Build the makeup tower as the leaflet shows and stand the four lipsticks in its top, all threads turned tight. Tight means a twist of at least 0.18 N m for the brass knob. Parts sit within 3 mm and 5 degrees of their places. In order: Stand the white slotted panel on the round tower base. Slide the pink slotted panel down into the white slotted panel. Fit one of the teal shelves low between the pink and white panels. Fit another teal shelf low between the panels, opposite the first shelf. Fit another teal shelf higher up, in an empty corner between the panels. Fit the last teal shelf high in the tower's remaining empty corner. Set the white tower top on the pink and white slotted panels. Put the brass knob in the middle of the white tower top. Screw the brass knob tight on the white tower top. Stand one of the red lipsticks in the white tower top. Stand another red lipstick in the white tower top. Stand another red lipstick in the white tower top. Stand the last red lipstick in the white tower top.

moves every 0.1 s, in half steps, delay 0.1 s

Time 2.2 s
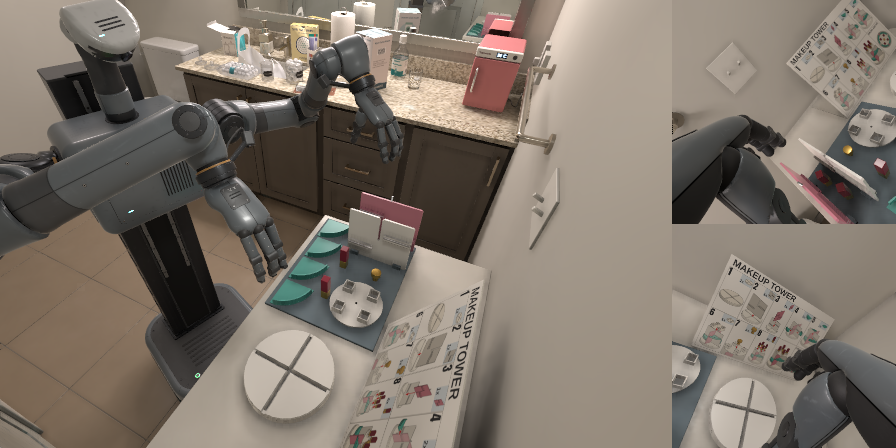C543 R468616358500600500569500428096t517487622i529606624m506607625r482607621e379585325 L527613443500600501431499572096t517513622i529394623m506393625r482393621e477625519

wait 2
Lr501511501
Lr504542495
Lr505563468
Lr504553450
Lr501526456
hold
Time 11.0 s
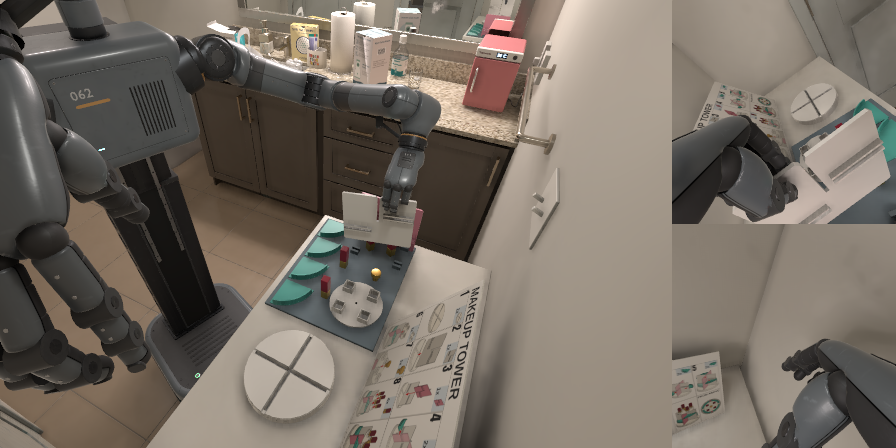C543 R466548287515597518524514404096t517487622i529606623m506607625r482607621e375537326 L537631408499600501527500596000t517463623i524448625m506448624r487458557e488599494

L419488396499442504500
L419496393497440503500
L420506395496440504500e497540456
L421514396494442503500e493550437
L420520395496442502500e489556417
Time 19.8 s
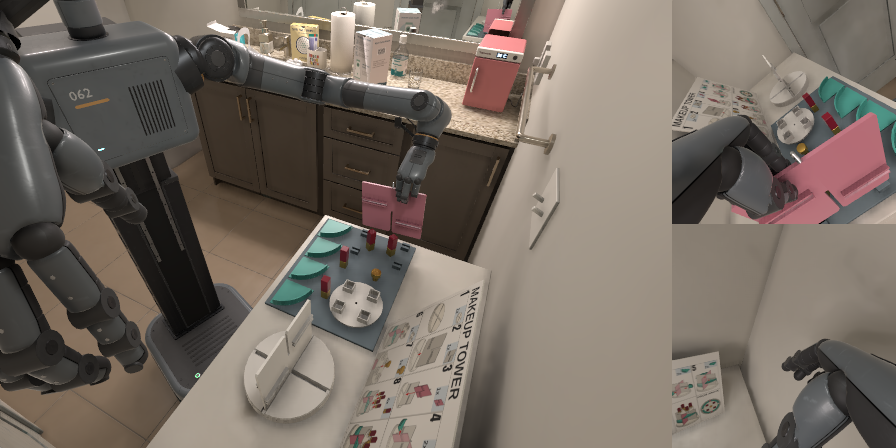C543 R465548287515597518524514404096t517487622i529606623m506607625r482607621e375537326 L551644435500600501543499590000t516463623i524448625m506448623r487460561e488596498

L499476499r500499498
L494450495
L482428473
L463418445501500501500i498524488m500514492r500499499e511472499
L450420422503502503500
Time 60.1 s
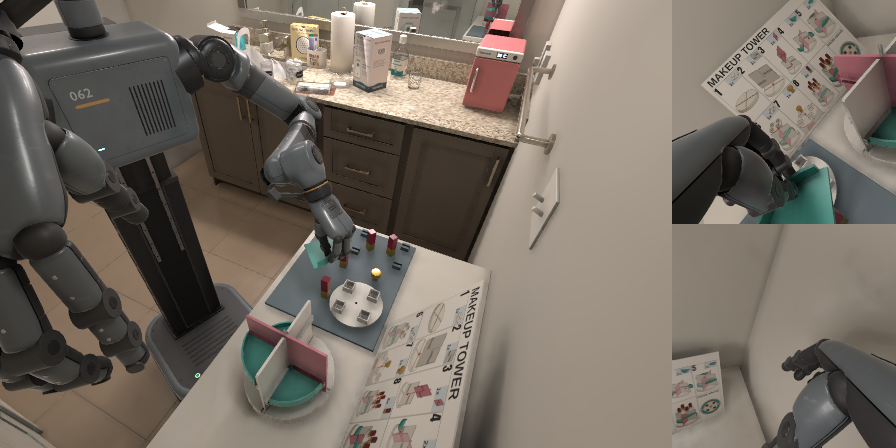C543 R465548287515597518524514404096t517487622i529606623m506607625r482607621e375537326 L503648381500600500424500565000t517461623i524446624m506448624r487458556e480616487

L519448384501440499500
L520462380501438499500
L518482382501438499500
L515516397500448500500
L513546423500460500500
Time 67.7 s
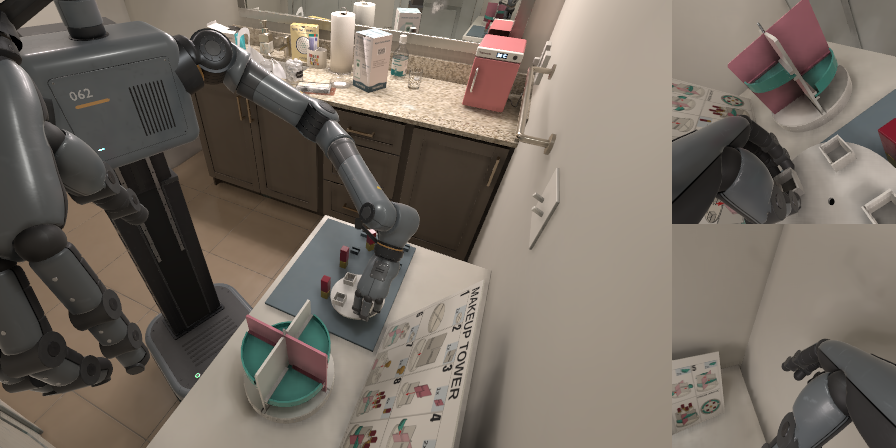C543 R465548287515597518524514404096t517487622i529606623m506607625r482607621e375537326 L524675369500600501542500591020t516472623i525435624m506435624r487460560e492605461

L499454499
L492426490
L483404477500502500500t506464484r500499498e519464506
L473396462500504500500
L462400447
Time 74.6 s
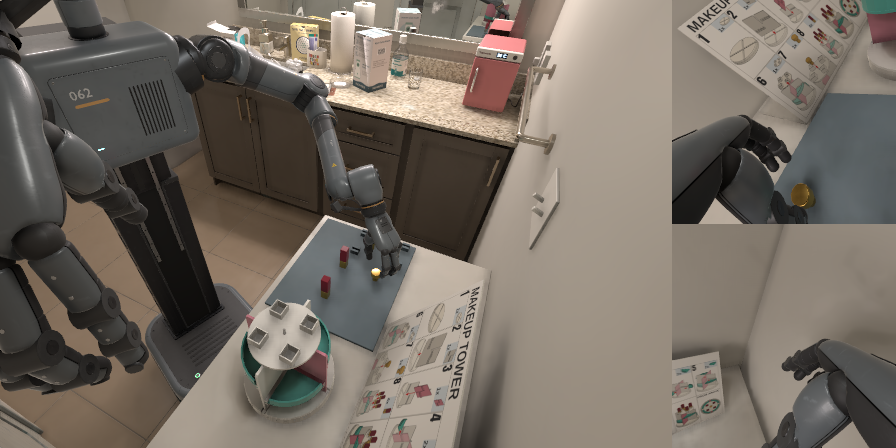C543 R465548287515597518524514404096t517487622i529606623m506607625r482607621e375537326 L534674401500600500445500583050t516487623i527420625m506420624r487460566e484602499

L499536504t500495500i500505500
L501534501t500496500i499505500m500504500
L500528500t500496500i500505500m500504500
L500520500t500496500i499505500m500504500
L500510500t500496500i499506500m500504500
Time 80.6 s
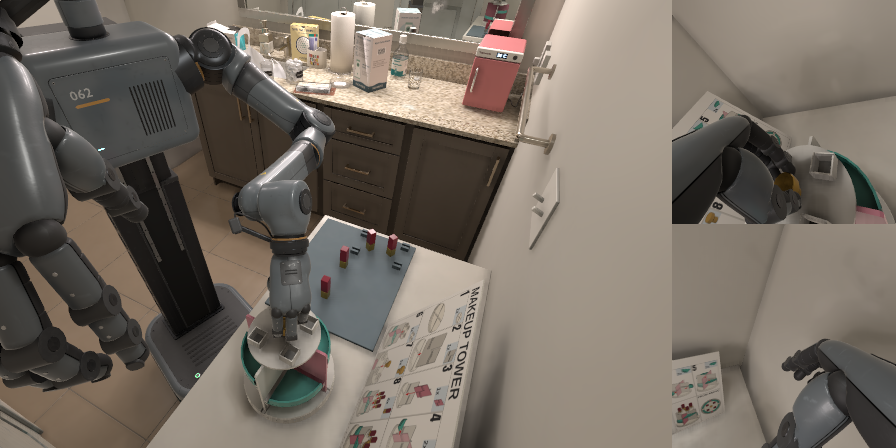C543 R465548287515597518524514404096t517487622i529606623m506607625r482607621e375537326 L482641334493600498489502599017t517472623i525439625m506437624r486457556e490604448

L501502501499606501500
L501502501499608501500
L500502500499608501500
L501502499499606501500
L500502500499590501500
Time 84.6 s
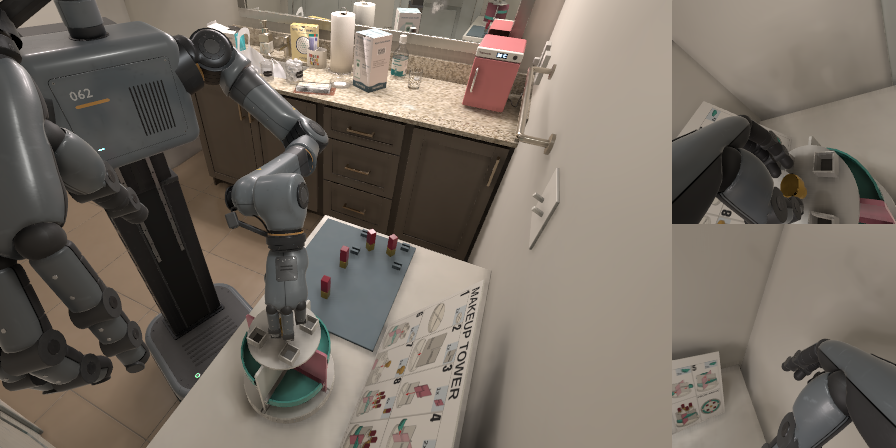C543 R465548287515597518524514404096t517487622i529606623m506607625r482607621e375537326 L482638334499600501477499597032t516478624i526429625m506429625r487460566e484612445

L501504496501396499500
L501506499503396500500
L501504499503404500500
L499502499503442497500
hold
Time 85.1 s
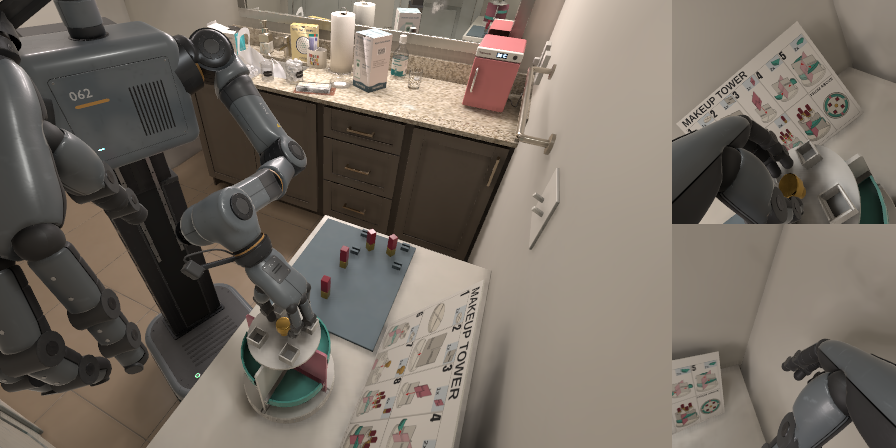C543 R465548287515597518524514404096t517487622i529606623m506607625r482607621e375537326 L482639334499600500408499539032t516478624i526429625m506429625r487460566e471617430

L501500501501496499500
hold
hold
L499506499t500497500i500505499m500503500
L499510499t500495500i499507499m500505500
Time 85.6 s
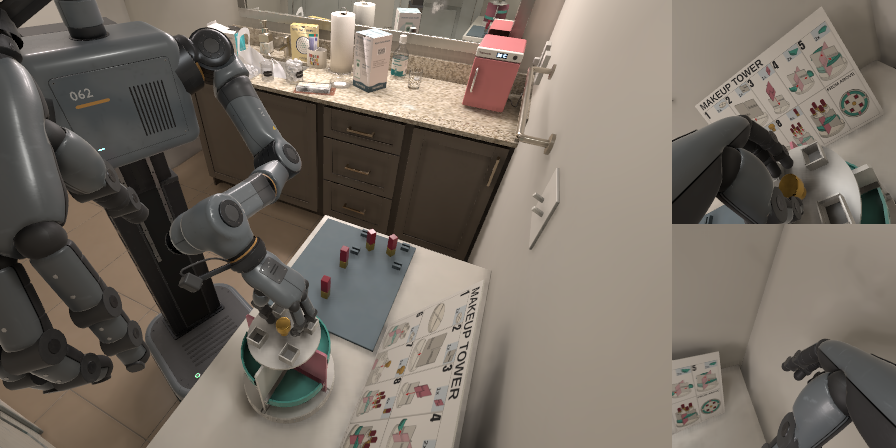C543 R465548287515597518524514404096t517487622i529606623m506607625r482607621e375537326 L482639334500600500405500530032t516478624i526429625m506429625r487460566e469617428

L500510500m500505500
L500506500t500496500i500504500m500505500
Lt500501500i500504500m500505500
Lt501496499i500501500m500501499
Lt502482495i500506498m500507497r500500498
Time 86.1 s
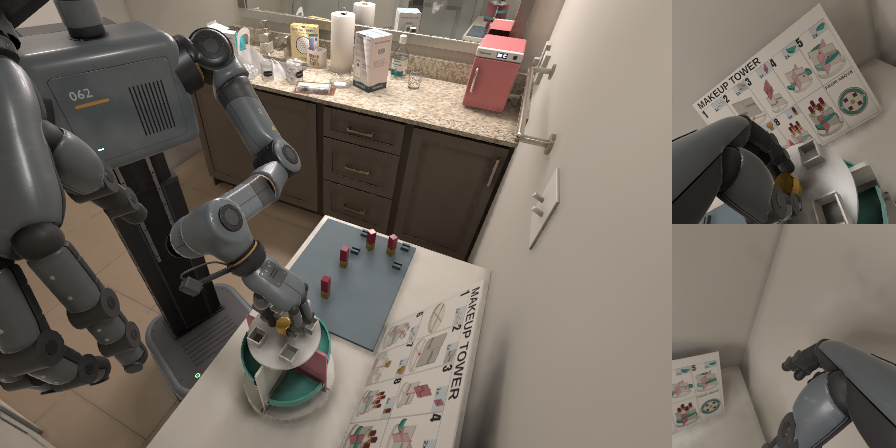C543 R465548287515597518524514404096t517487622i529606623m506607625r482607621e375537326 L482641334500600500405500530022t516474624i525436625m506435625r487460566e468617428

L499502501500508500500t504468488i499512495m500512494r500500497
L499500501500546500500t505463484i499516494m500516493e531498537
L501500501500586500500t504465485r500500497
L503500503500606500500t504465485i499518494m500518492r500500497
L502500504499610501500t504466485
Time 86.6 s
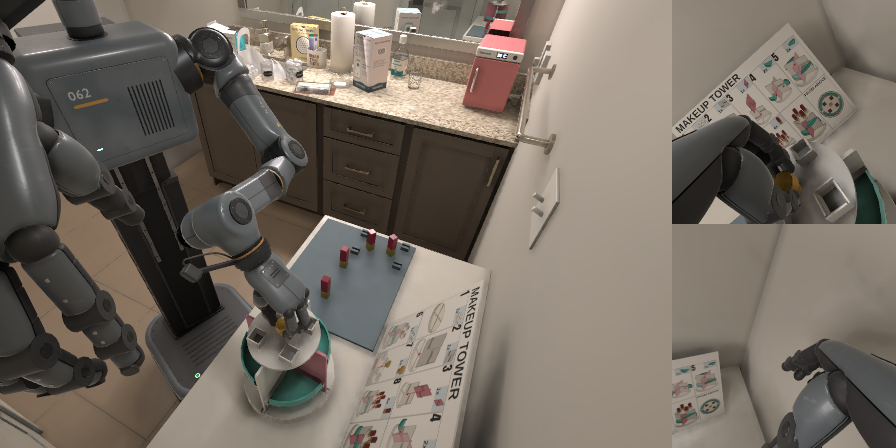C543 R465548286516597518524514404096t517487622i529606623m506607625r482607621e375537326 L481641334500600501419500558017t517470623i525437624m506436624r487460563e474617435

L501500501497610500500t504467486i499517494m500517493r500500497e552470553
L500500500497610500500t503469487i499515494m500515493
L500500503500610500500t503471489i499514495m500514494r500499497
L501500501499610501500t503474490i499513495m500513494
L501500501499610501500t503475491i499512496m500513495r500499498
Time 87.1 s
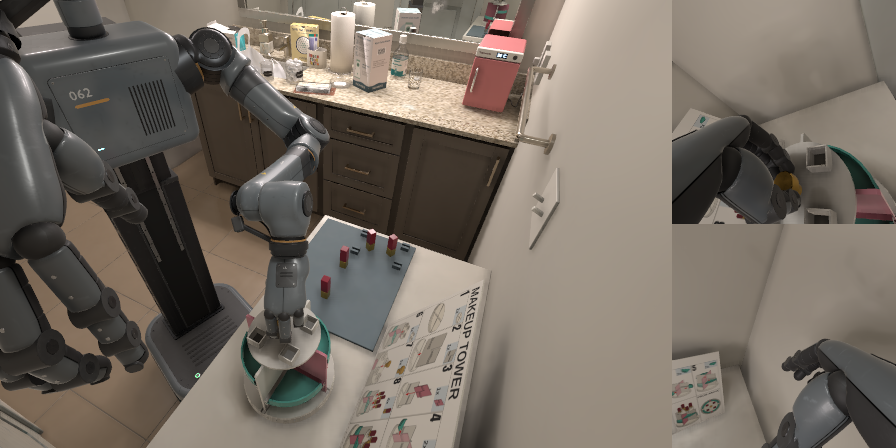C543 R465548287516597518524514404096t517487622i529606623m506607625r482607621e375537326 L481642334501600501506498600017t517471623i525437624m506436624r487459559e487608446

L500500500499612501500m500512495r500499498
L500502500499612501500t502476491r500499499
L500502500499610501500i499512496r500499499
L499502499500604500500
L499502499500596500500t502475491i499513496m500513495
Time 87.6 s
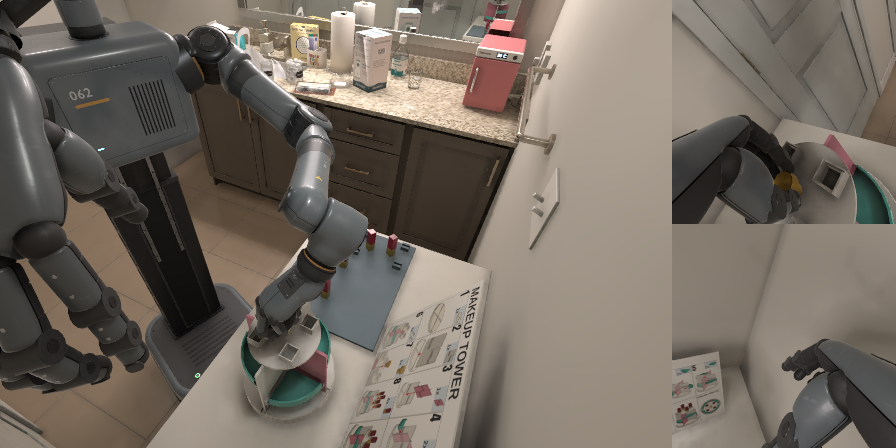C543 R465548287515597518524514404096t517487622i529606623m506607625r482607621e375537326 L482642335500600500587500549018t517471623i525437624m506436624r486458557e486595429

L497502500500568500500t502473490m500513494
L497502500500534500500i499513495
hold
hold
hold
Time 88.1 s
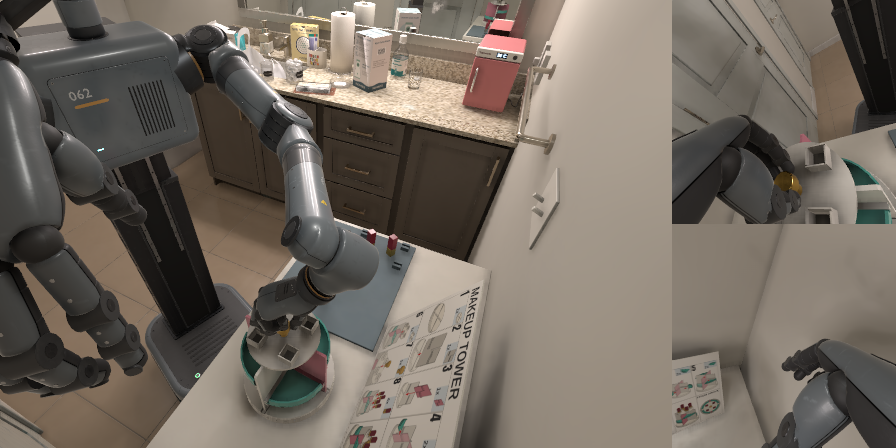C543 R465548286515597518524514404096t517487622i529606623m506607625r482607621e375537326 L482641335500600500600500501018t517471623i525437624m506436624r486457556e477586413

hold
Lt501487497i500506499m500506498
L497500500t501500500i500499500m500500501
L497498500t500501500m500499500
L497498500t500501500i500498500m500498500
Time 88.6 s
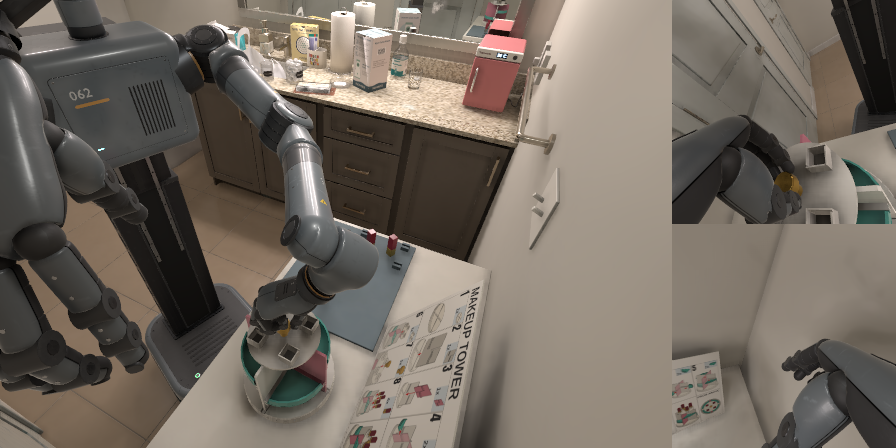C543 R465548287515597518524514404096t517487622i529606623m506607625r482607621e375537326 L482641335500600500600500501020t517473623i525436624m506435625r486457556e477586413

L497494500t500501499i500498500m500498499
L500490500500494500500t500502500i500497500m500496500
L497490500500460500500t500503500i500495500m500495500r500501504
L496494502501424499500t500503500r500503506
L496496504501404501500i500496500r500502508
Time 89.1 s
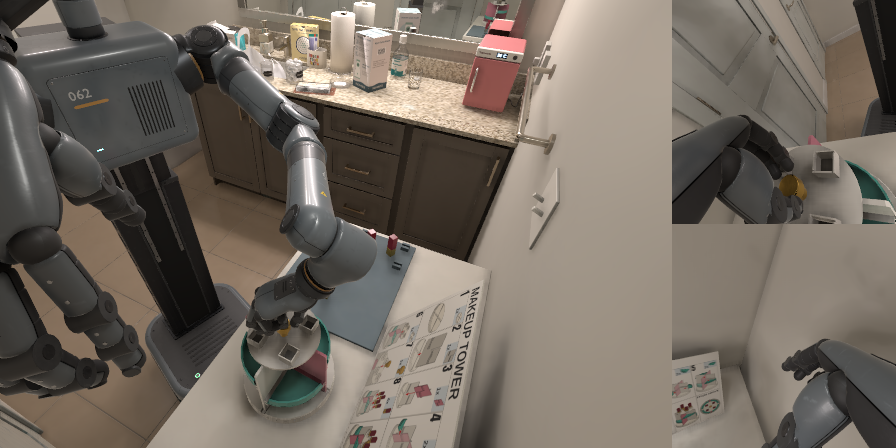C543 R465548286516597518524514404096t517487622i529606623m506607625r482607621e375537326 L481640334501600501598499520029t516477623i525432624m506430624r487458558e481589417

L499496504499394501500
L499498501499392501500r500500504
L496500499500390500500t500499500
L497500497500390500500r500500502
L497500497499390501500
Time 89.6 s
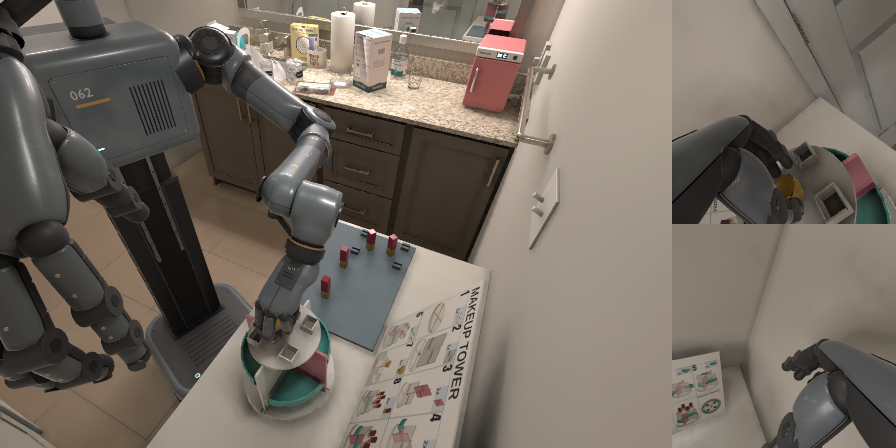C543 R465548287515597518524514404096t517487622i529606623m506607625r482607621e375537326 L481639335501600502538498592032t517478623i526429624m506429624r487460566e489602442

L500500497499390501500
L501500499500390500500
L503500497501390499500
L500502497501390499500
L500502497501390499500
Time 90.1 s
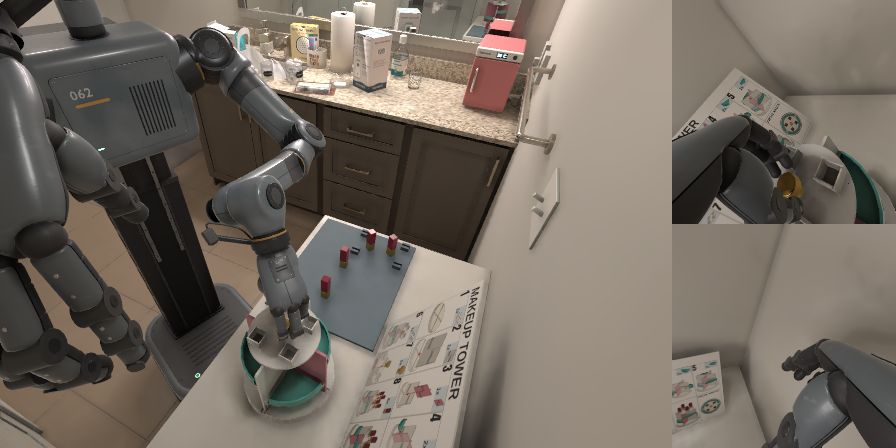C543 R465548287515597518524514404096t517487622i529606623m506607625r482607621e375537326 L481639334499600501443499582031t517477623i526429624m506429624r487460567e483611443

L500502497501390499500
L501500499503422497500
L500500500503466497500
L501498501501492499500
hold
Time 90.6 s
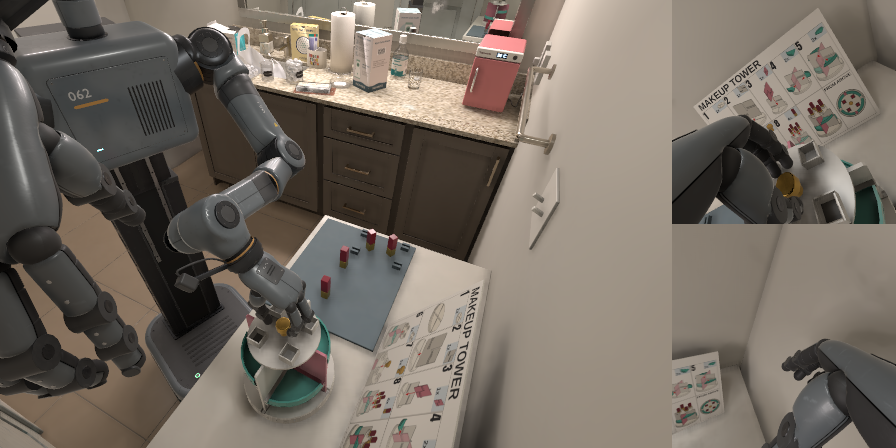C543 R465548286515597518524514404096t517487622i529606623m506607625r482607621e375537326 L481639334500600500405500530031t517477623i526429624m506429624r487460567e471614428

L500500503i500499500m500501500
L501504501t500494500i500505500m500505500
L506510500t500491500i499509500
L507510501t500496500m500505500
L504508501t500500501i500503500m500505500
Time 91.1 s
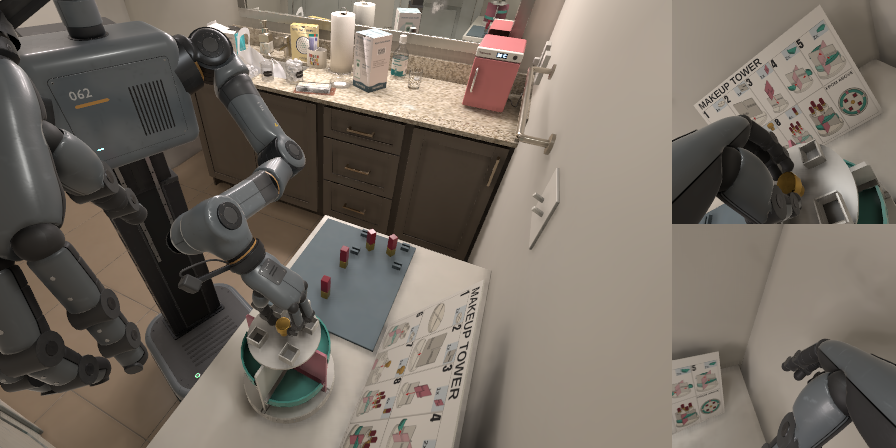C543 R465548287515597518524514404096t517487622i529606623m506607625r482607621e375537326 L482641334500600500405500530022t516473623i525435624m506433624r487460567e471615428

Lt501500500m500503500
Lt502484495i500506498m500506497r500500498
Lt503469489i499513496m500511495r500500497
L500502500500502500500t504462483i499517494m500515493
L501500501500532500500t504464484r500500497e525496526
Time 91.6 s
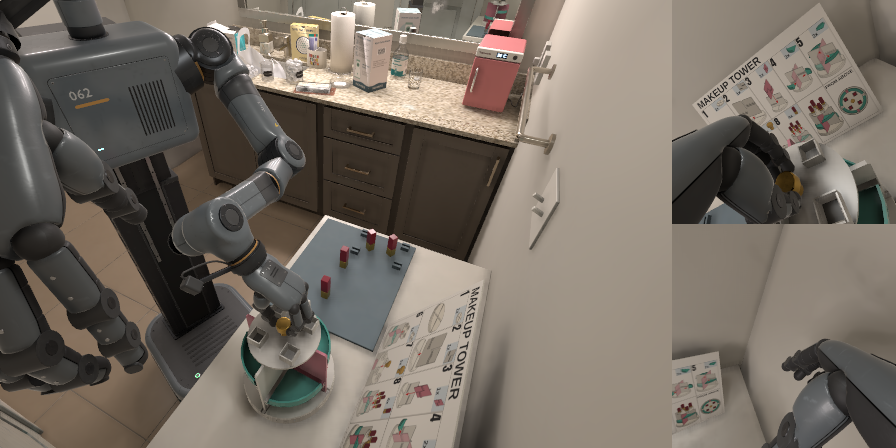C543 R465548287515597518524514404096t517487622i529606623m506607625r482607621e375537326 L482641334500600500405500530018t517471623i525436624m506437624r487460565e471615429

L501500501500576500500t505464484i498518494m500516493r500500497
L501500501499602499500t505465485
L503500503499608499500t505467486m500515494r500500497e553480570
L500502503500612500500t504469487i499516494m500513494
L499502501499612501500t504472489i499514495m500512495r500500497
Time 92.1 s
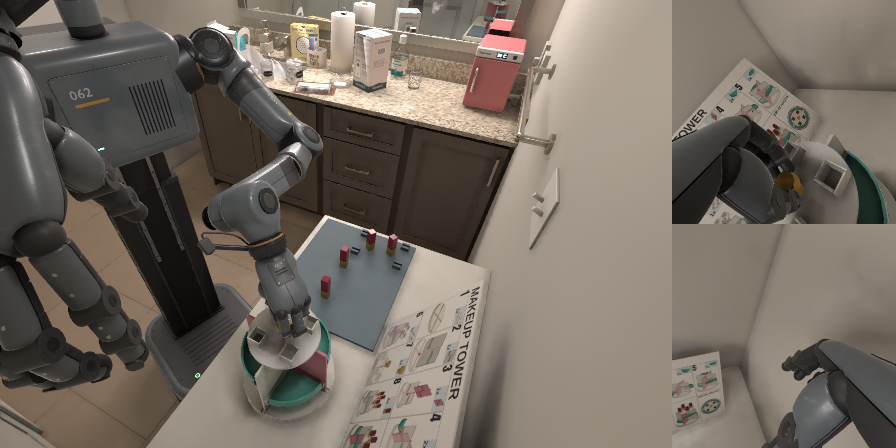C543 R465548287515597518524514404096t517487622i529606623m506607625r482607621e375537326 L482641334501600501451499587017t516471623i525436624m506437624r487460560e482613441

L499502501499610501500t503475491i499513496m500511496r500499497
L500502503500610500500t503477492m500510496
L500502503500610500500i499512496
L500502503499610501500t503478493m500510496r500499499
L499502501499612501500r500498499
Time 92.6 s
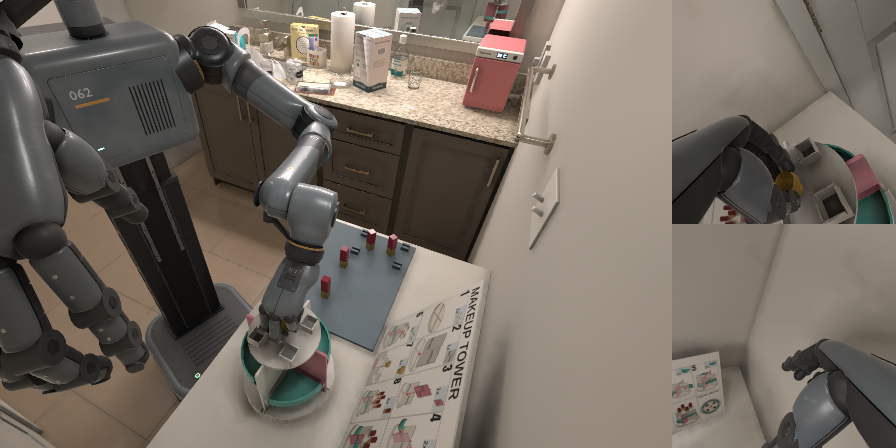C543 R465548287515597518524514404096t517487622i529606623m506607625r482607621e375537326 L482641335501600501547499588018t516471623i525436624m506436624r487459557e491601444

L499502501499612501500t503477492
L499504501500606500500t503476492
L499504501500600500500t503474491i499513496m500511495
L499504501500580500500t504473490i499514495m500512495
L499504501501542499500
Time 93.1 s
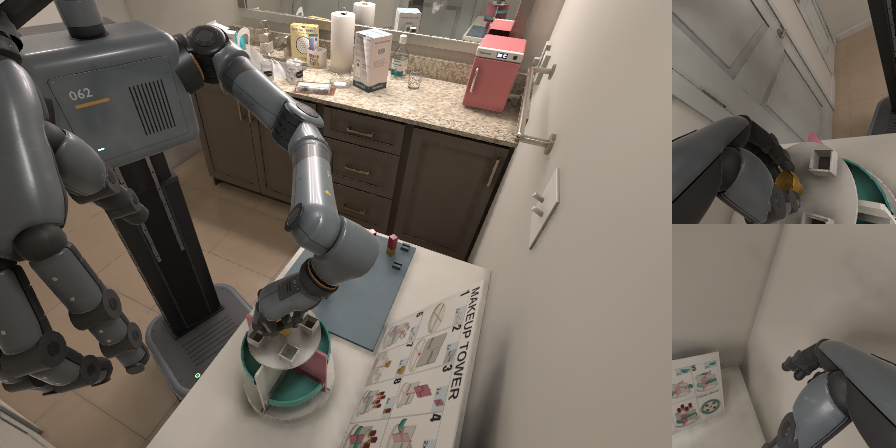C543 R465548287515597518524514404096t517487622i529606623m506607625r482607621e375537326 L483641335499600500599501512018t516471623i525437624m506436624r486457556e483589420

hold
Lt504472490
hold
hold
L497504500
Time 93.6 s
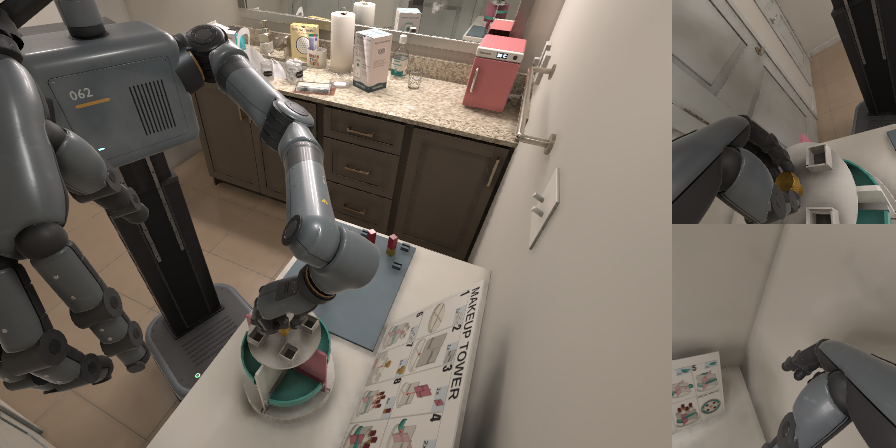C543 R465548287515597518524514404096t517487622i529606623m506607625r482607621e375537326 L483641335500600500600500501018t516471623i525437624m506437624r486457556e478585413

Lt502484496i499507498m500506498
L499502501500500500500t500498500i500501500m500501500
Lt500501500i500499500m500499500
L499500501t500501500i500498500m500498500
L500496500t500501500i500497500m500498500
L500492500t501501500i500497500m500497500
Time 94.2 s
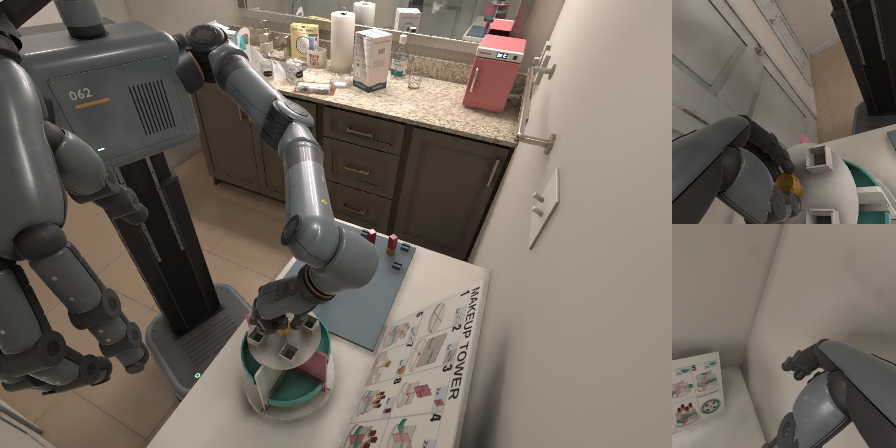C543 R465548287515597518524514404096t517487622i529606623m506607625r482607621e375537326 L482641335500600500600500501022t515474624i525436624m506435624r486457556e478585413

L500492500500480500500t501504499i500495500m500495500r500501503
L500492500500442500500t501504499r500501505
L500494503500412500500t501503500i500497500r500501505
L502496504500398500500t501500500i500498500r500501505e553546608
L500498503500390500500m500499500r500501505
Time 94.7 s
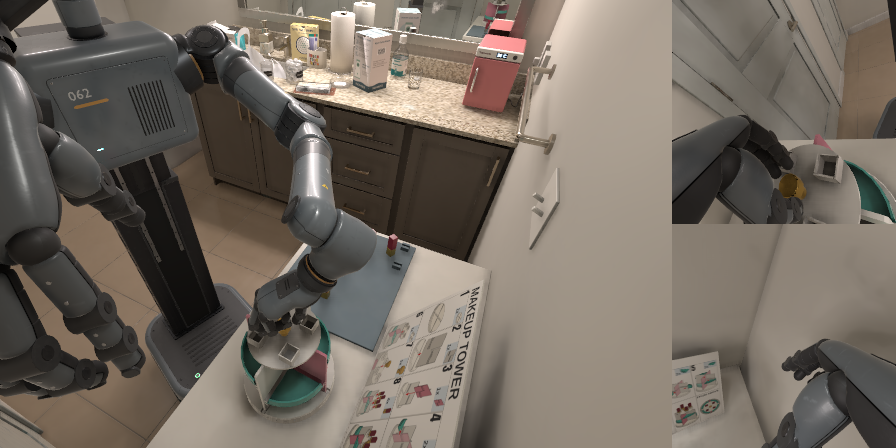C543 R465548286516597518524514404096t517487622i529606623m506607625r482607621e375537326 L482640335501600501593499536031t516478623i526430624m506430624r487458560e486592425

L497500500499390501500t500499500r500501504
L494500497499390501500r500501503
L496498496499392501500
L497498497499394501500
L500500497500394500500
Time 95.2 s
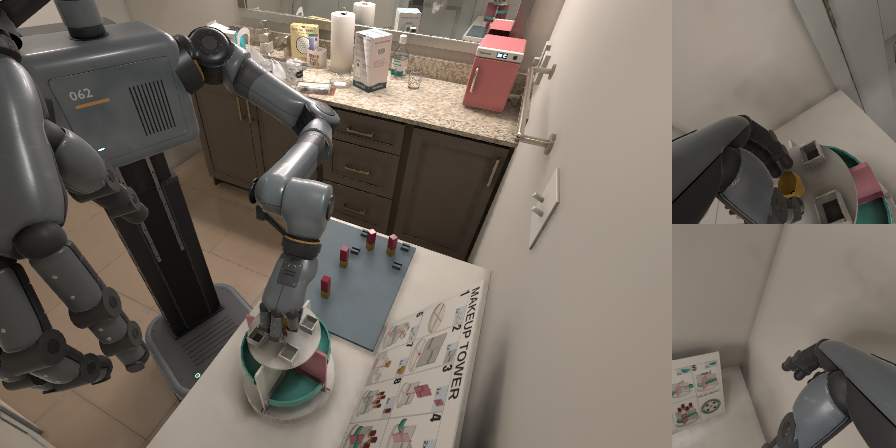C543 R465548287515597518524514404096t517487622i529606623m506607625r482607621e375537326 L482639335500600501520499598032t517478623i526429624m506429624r487460566e492600446

L501500496500392500500
L501500496499390499500
L500502497501390499500
L500502497501390499500
L500500497503402497500
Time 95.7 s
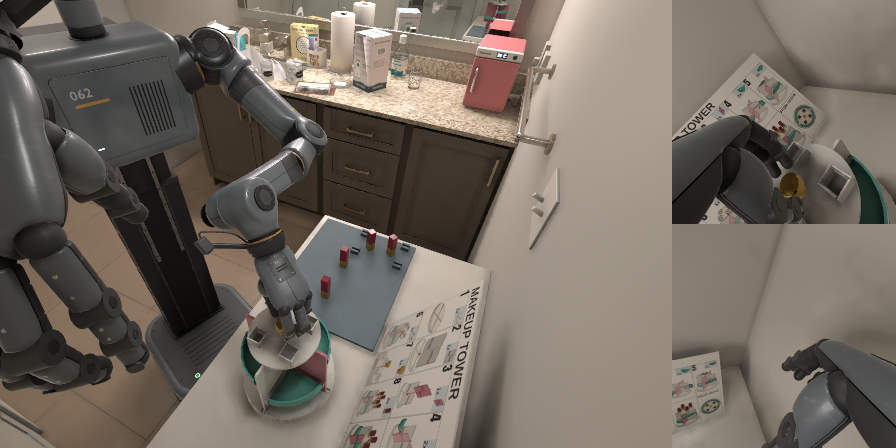C543 R465548287515597518524514404096t517487622i529606623m506607625r482607621e375537326 L482639334499600500429499570032t517478623i526429624m506429624r487460566e483610439

L500500500503438497500
hold
hold
hold
hold
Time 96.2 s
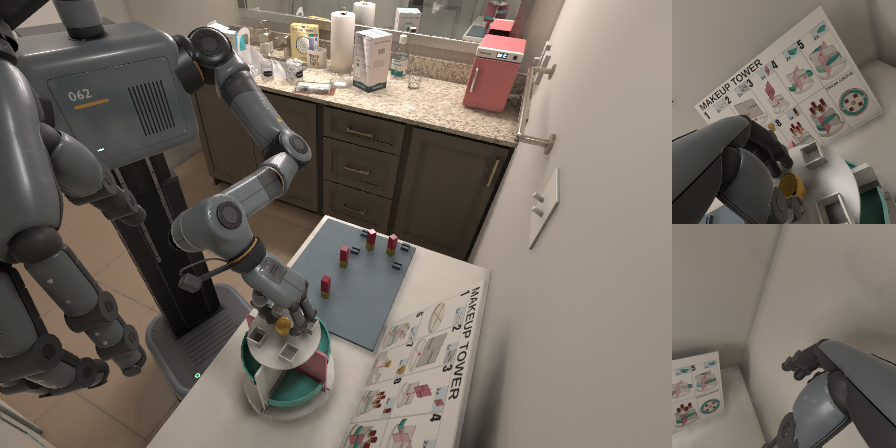C543 R465548286515597518524514404096t517487622i529606623m506607625r482607621e375537326 L482639334500600501405500530032t517478623i526429624m506429624r487460566e475611429

L498504496500500500500t500497500i500502500m500503500
L498510496t500492500i499508500m500505500
L500510497t500491500i499509500
L500506500t500496500i500504500m500505500
L501504501t500503500i500503500m500505500
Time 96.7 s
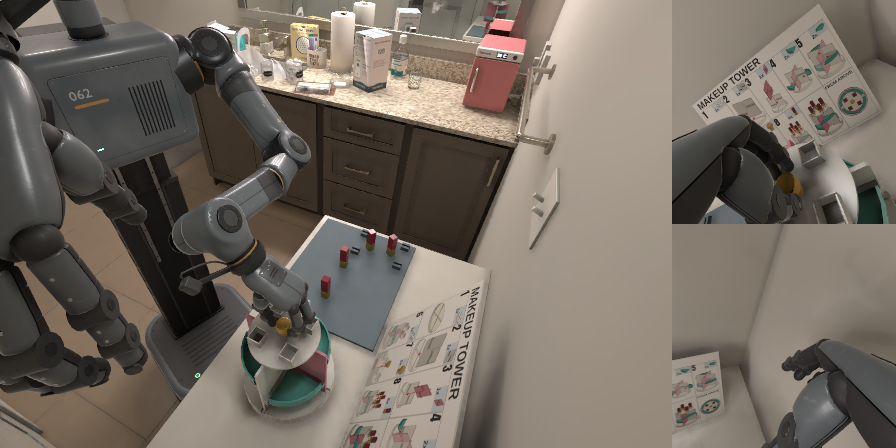C543 R465548286515597518524514404096t517487622i529606623m506607625r482607621e375537326 L482641334500600501405500530022t516473624i525435624m506433624r487460566e475612428

Lt501499500i500501500m500499500
Lt502485496i499507498m500505498r500500499
L500502500500508500500t503469490i499513496m500511495r500500497
L499500501499544499500t505461483i499517493m500517492
L501500501499584499500r500500497e551490566
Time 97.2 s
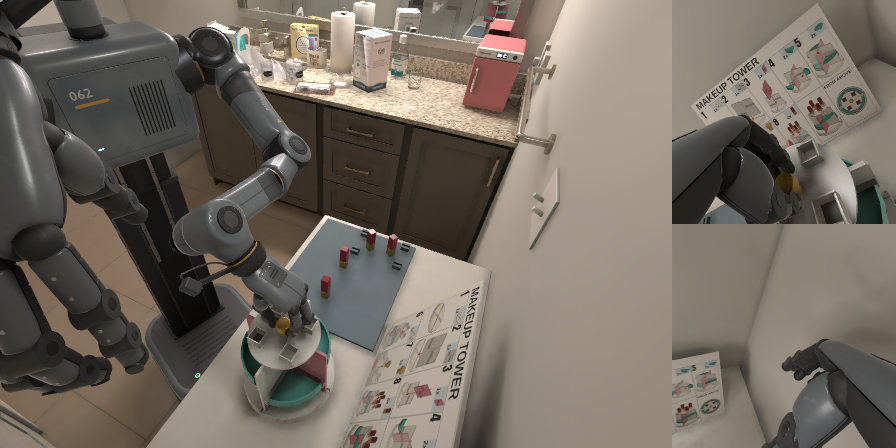C543 R465548287515597518524514404096t517487622i529606623m506607625r482607621e375537326 L482641334500600501405500532019t517472623i525437624m506436624r487460565e475612429

L503500503499606501500t504465484i499518493r500500497
L503500503499612501500t504467486i499517494m500516493
L501500501497612500500t503469487i499516494m500515493r500500497
L500500500499610499500t503471489i499515495m500514494r500500497
L500500500499608499500t502474490i499514495m500513495
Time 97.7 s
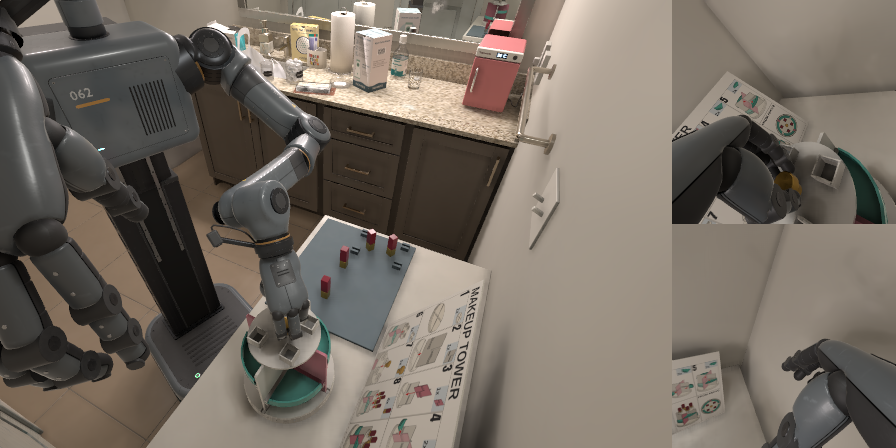C543 R465548287515597518524514404096t517487622i529606623m506607625r482607621e375537326 L481642334500600501466499594017t517471623i525437624m506436624r487460561e487607445

L501500501499606501500t502476492i499513496m500511496r500499498
L501500501499606501500t502477492i499512496
L503500500499606501500t502479493m500511496r500499499
L501500499499606501500i499511497m500510496r500499499
L501502499497610500500r500499499
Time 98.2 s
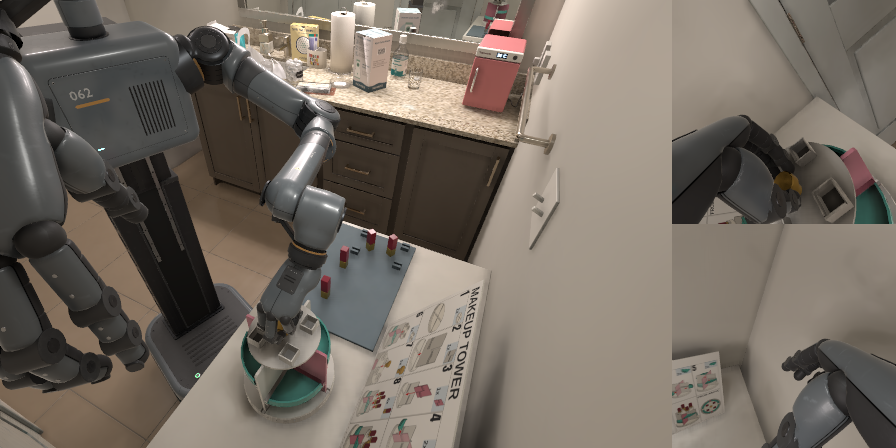C543 R465548287515597518524514404096t517487622i529606623m506607625r482607621e375537326 L482642335500600501558499581018t517471623i525437624m506435624r487459558e492596440

L500502497497606500500t501477492i499512496m500511495r500499499
L500502497500600500500
L499502499500576500500
L499502499500538500500
Lt502475491i499513495m500512495
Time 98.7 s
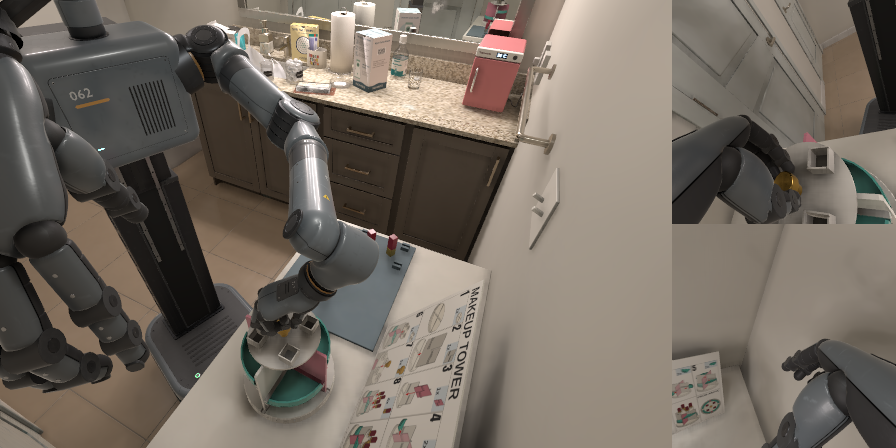C543 R465548287515597518524514404096t517487622i529606623m506607625r482607621e375537326 L482641335500600500600500506018t517471623i525437624m506435624r486457557e480586415

hold
Li499513496
Lt502474491m500513495
Lt502473490i499514495
Lt501486496i499507498m500507498
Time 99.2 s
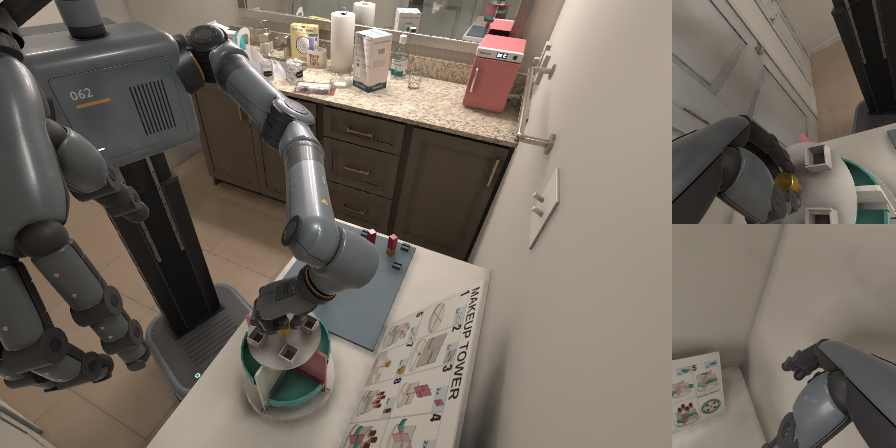C543 R465548287515597518524514404096t517487622i529606623m506607625r482607621e375537326 L482641335500600500600500501018t517471623i525437624m506435624r486457557e478585413

L497500500t500500499i500500499m500500499
Lt500501500i500499500m500499500
L499498499t500501500i500498500m500498500
L499494499t500501500i500498500m500498500
L499490499t500502500i500497500m500497500
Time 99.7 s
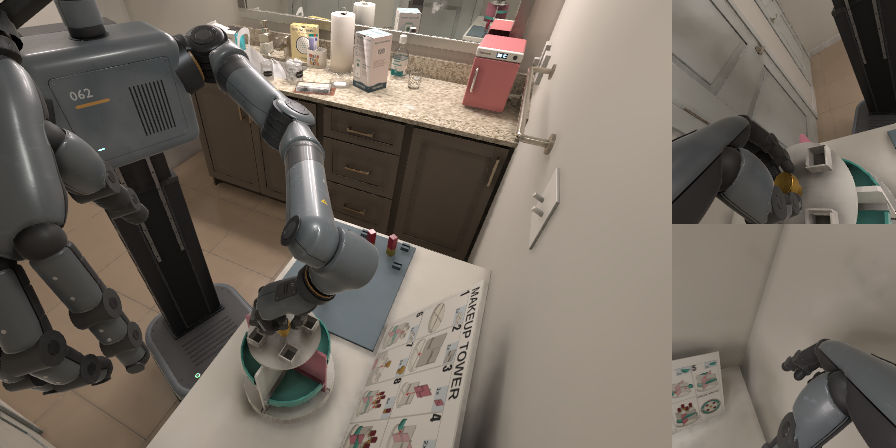C543 R465548287515597518524514404096t517487622i529606623m506607625r482607621e375537326 L482641335500600500600500501022t517474623i525436624m506434624r486457557e478585413

L500490500500478500500t500504500i501495500m500496500r500501504
L500492500500440500500t500504500i500495500r500502506
L500496503500408500500t500502500r500503507e566540606
L500496506501396501500m500499500r500501505
L499498504500392503500r500500504
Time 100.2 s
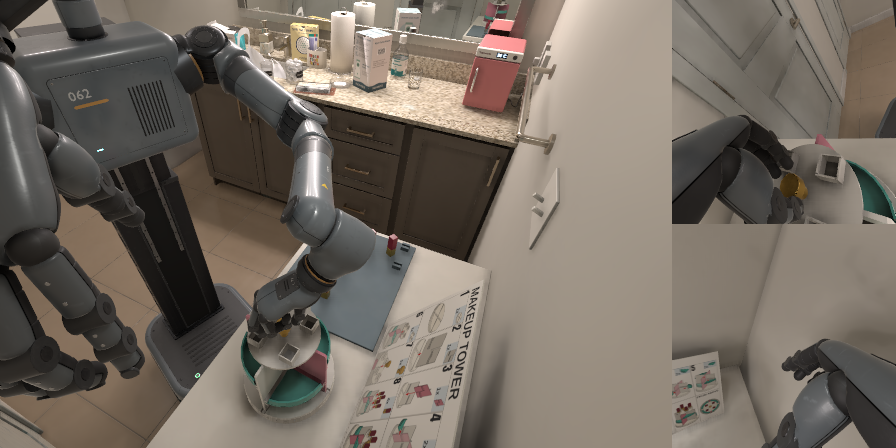C543 R465548286515597518524514404096t517487622i529606623m506607625r482607621e375537326 L482640334501600500592499538031t516478623i526430624m506430624r487460562e487590426

L497500500499394501500
L494500497499394501500r500500502e509540568
L496500496499396501500e491552543
L500500497500394500500
L503498497500392500500
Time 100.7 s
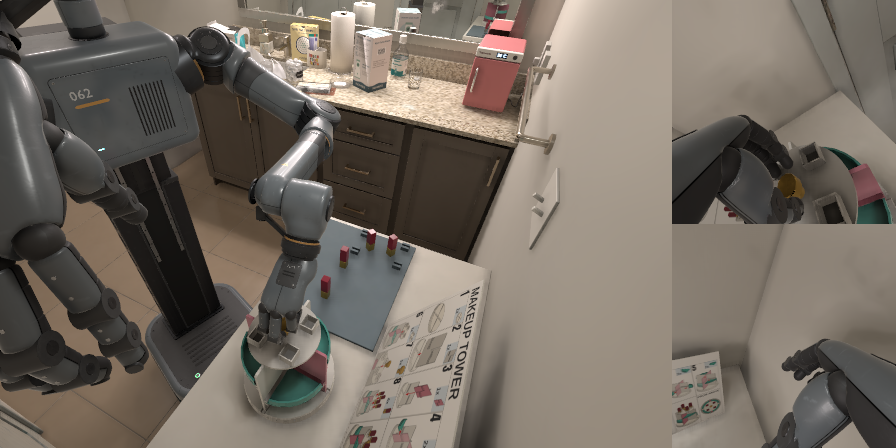C543 R465548287515597518524514404096t517487622i529606623m506607625r482607621e375537326 L482640335500600501520499598032t516478623i526429624m506429624r487460566e492599446

L503500497500390500500
L500502497500390500500
L500500497501390499500
L500502497501388499500e453512424
L501502499503400497500
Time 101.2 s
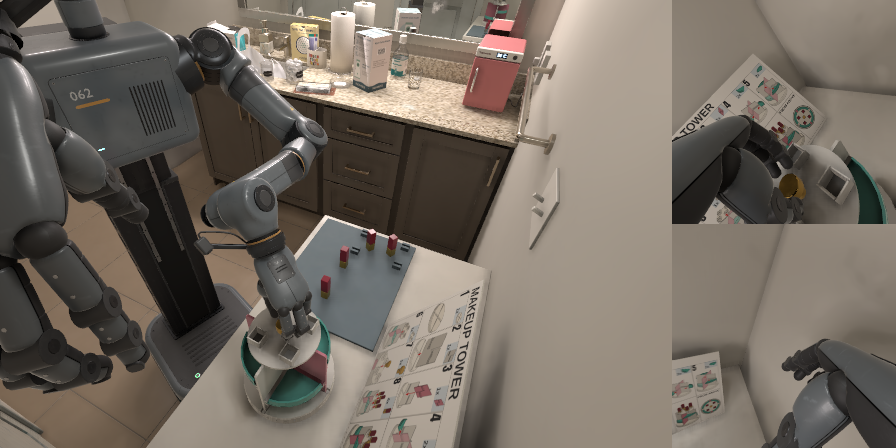C543 R465548287515597518524514404096t517487622i529606623m506607625r482607621e375537326 L482639334499600500429499570032t516478623i526429624m506429624r487460566e483609439

L501500499503440497500
hold
L500500503
hold
L500502503t500497500i500502500m500503500
